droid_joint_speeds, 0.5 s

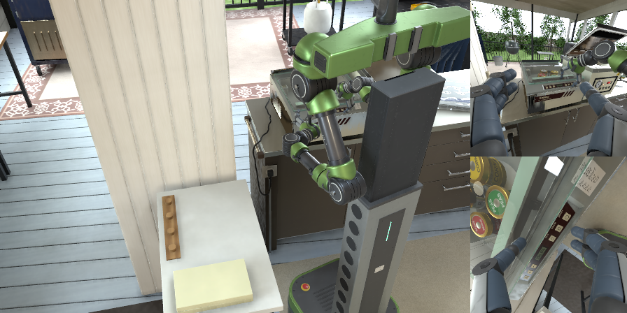R joints 8 -9 116 21 -53 142, 535 -260 1079, 35 -9 -93, -88 -37 -29, 70, tips 0 -44 145, 12 43 147, -12 43 146. L joints 3 -42 131 90 -78 -1, 340 41 1231, 82 -57 0, -57 -82 0, 100, tips 0 59 145, 12 -57 147, -12 -58 147. Torso joints 831. Base. Camera -1020 975 2336, 72 -30 -63, -42 -91 -5

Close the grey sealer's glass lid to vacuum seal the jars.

[-0.02, -0.16, 0.32, -0.05, -0.15, 0.08, 0.04, 0.000, -0.066, 0.000, 0.000, 0.050, 0.001, 0.000, 0.050, 0.001, 0.01, -0.01, 0.00, 0.00, -0.01, -0.01, 0.20, 0.000, 0.000, 0.000, 0.000, 0.000, 0.000, 0.000, 0.000, 0.000, 0.000, 0.000, 0.000, 0.000]
